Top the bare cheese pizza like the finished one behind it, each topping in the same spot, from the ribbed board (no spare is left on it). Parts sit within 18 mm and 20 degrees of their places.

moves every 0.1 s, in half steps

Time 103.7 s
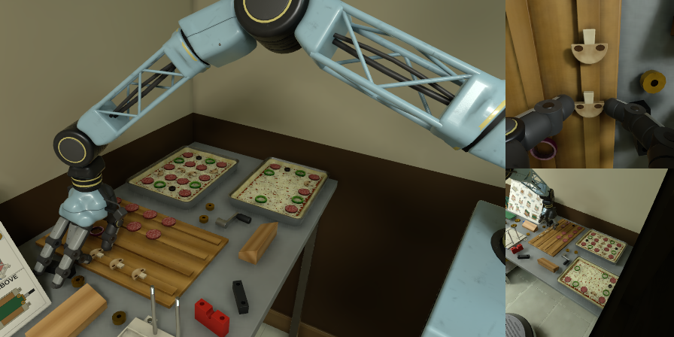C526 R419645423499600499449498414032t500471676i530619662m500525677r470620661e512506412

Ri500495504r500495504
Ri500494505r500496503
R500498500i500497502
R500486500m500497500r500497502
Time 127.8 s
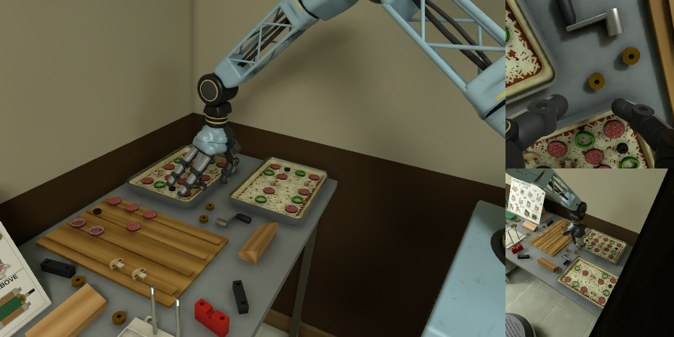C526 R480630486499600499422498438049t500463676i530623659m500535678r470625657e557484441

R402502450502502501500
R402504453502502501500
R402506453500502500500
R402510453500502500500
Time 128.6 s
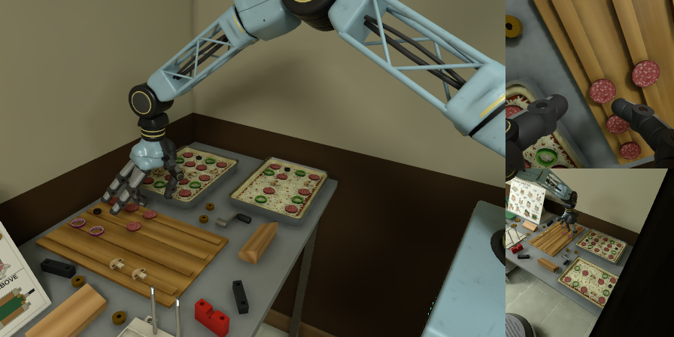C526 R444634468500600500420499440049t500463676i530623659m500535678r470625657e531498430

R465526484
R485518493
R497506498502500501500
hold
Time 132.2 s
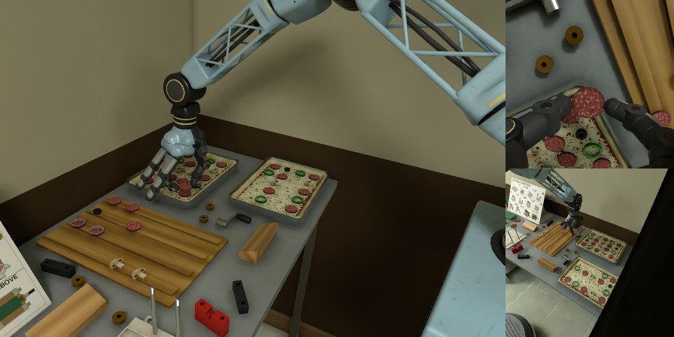C526 R465628481498600500419499441036t500468676i530614665m500527677r470617663e543488435

R605486558498502499500t500502500i500501499m500497500
R605490558i500499501m500497499
R605492558
R605494558
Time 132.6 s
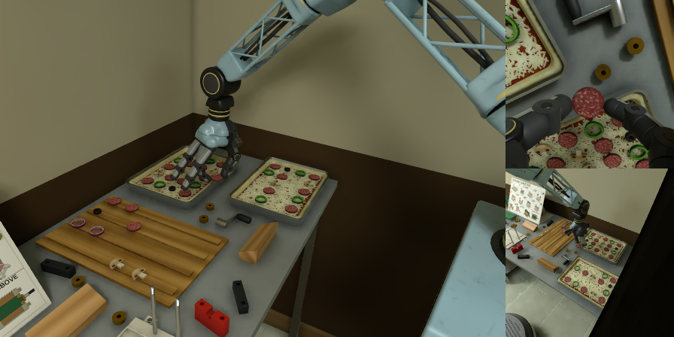C526 R486626493498600499419498442035t500468676i530614666m500526677r470617663e557483441

R605496558t500503499i500500499m500497499
R604498560500502500500e573492530
R605500558i500499500e573496530
R607504559e571500526
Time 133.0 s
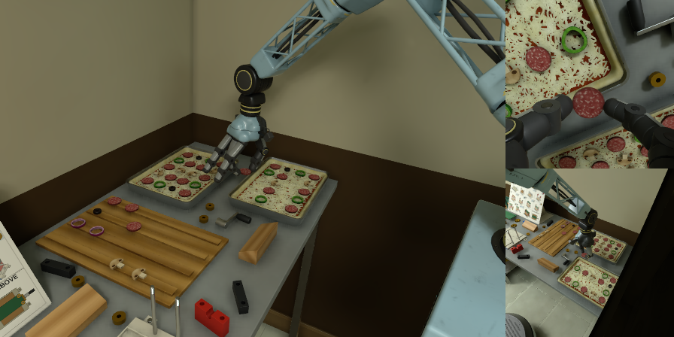C526 R507626505498600499418498442034t500469676i530613666m500526677r470617663e572481446

R605506558e566504523
R603508557498502499500e564506522
R605510558
R604514560
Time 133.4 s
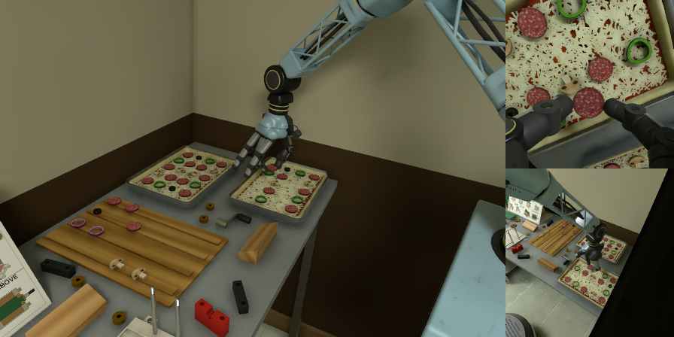C526 R529627517498600498418498443034t500469676i530612666m500526677r470617663e585482451

R602520556
R591528550
R579536543
R554538530
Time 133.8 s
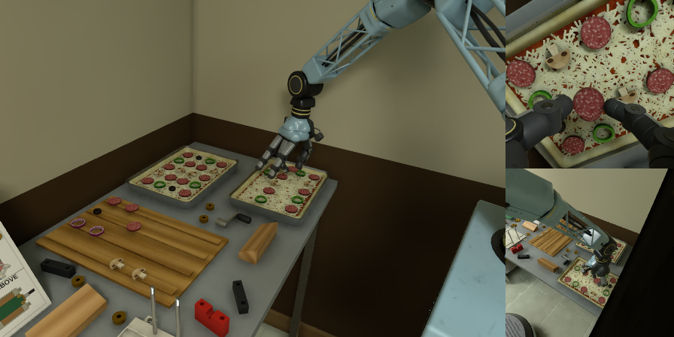C526 R547634527498600498418497443034t500469676i530612666m500526677r470617663e596487456

R532536517
R510522506502502501500
hold
R501500498500500500500
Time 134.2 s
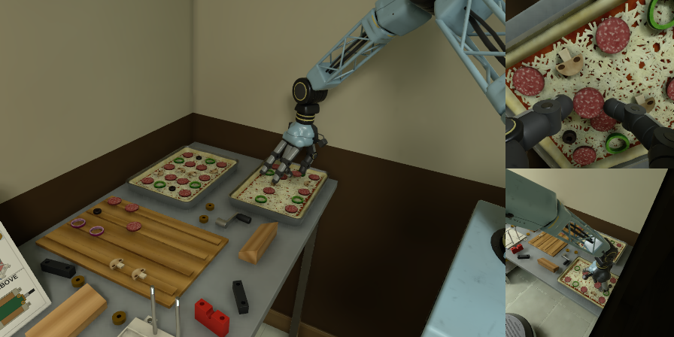C526 R549638528498600498417497444034t500469676i530612666m500526677r470617663e598491458

R500498500
hold
R500502500
R502510501
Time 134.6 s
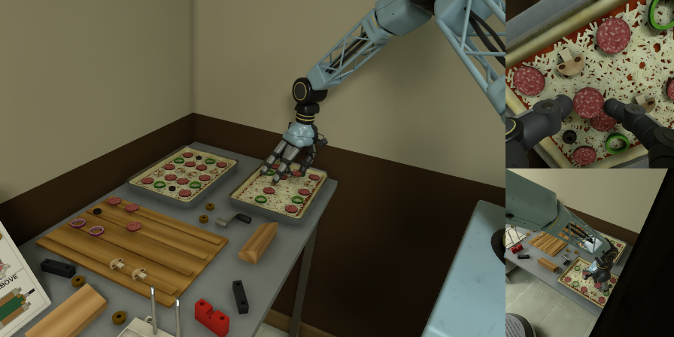C526 R549638528498600498418497444034t500469676i530612666m500526677r470617663e598491458

R501522503t500501500
R501522503m500499500
R499514502t500499500m500501500
R500506500
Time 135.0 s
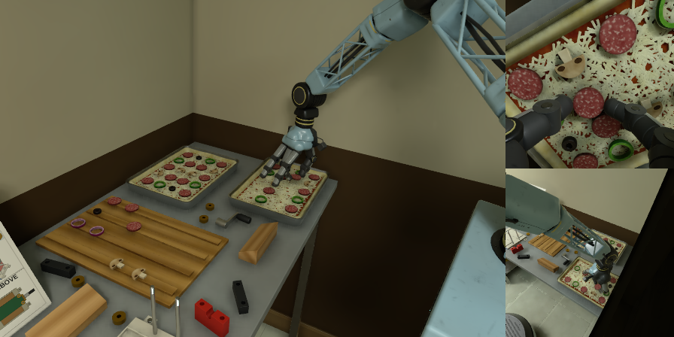C526 R549641529498600498418497444034t500469676i530612666m500526677r470617663e598493460

Rt500499500m500501500
Rt500498500m500501500
Rt500497500m500503500
Rt500497500
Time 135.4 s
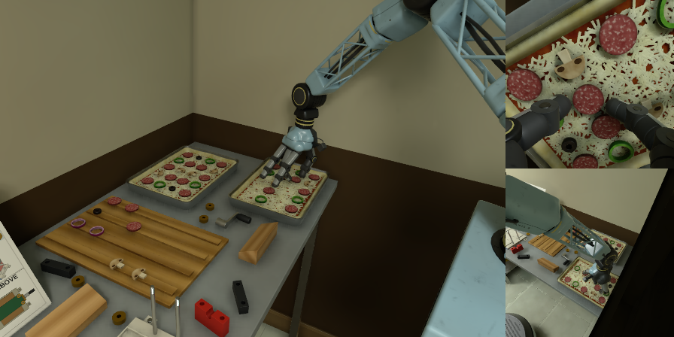C526 R549642529498600498418497444040t500466676i530612666m500529677r470617663e598494460

Ri500503498m500504500r500502498
Rt500499500i500508495r500505496
R500488500i500509493m500503501r500506495
R495474497t500499500i500507494m500503501r500505496
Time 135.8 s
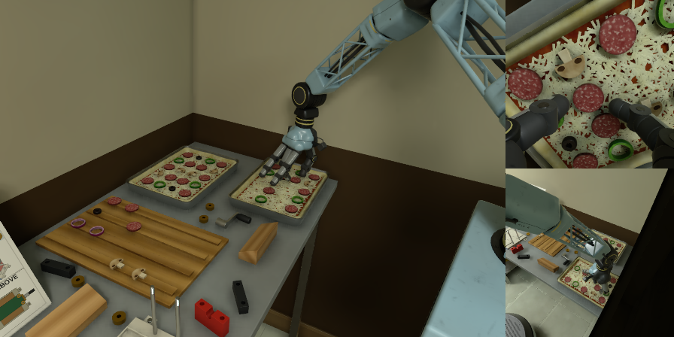C526 R549641529498600498418497444044t500465676i530621661m500532678r470622660e598493460

R474464482t500498500i500504496m500503500
R447466464500498500500i500503497m500502500r500501499
R420474450i500503497
R409482441500498500500r500502498
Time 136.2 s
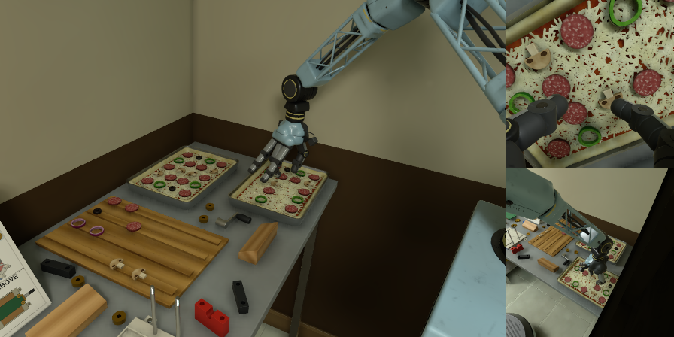C526 R540635523498600498418497443048t500463676i530618663m500534678r470623659e593487456

R404486438500498500500i500503497
R404490435500496500500
R401492436i500505496
R403494437500498500500
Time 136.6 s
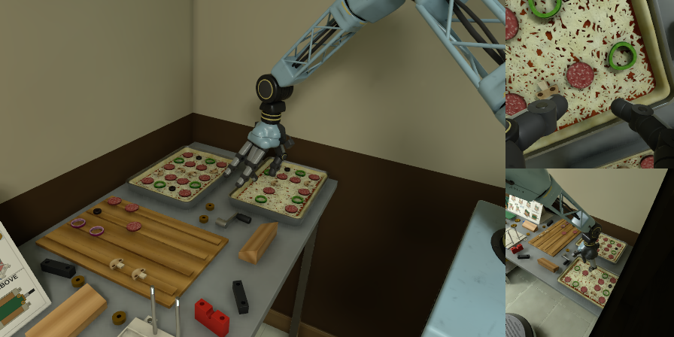C526 R518632508498600499419498441048t500463676i530617663m500534678r470623659e580483451

R403494437500498500500i500506495
R403496437i500505496
R403498437500498500500i500504496
R403498437500496500500
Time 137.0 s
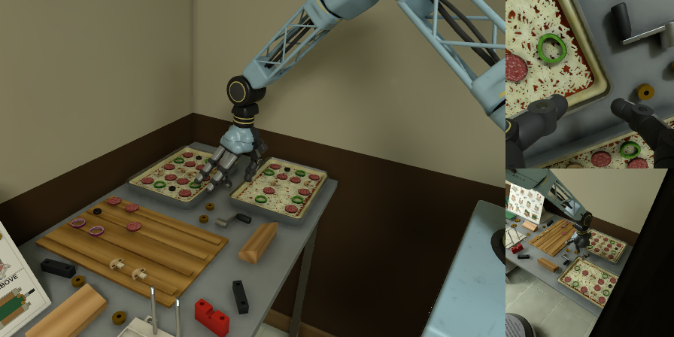C526 R501632497498600499420498440048t500463676i530623659m500534678r470623659e567483446

R403498437
R403498437500498500500
R404500435500498500500
R403502437500496500500
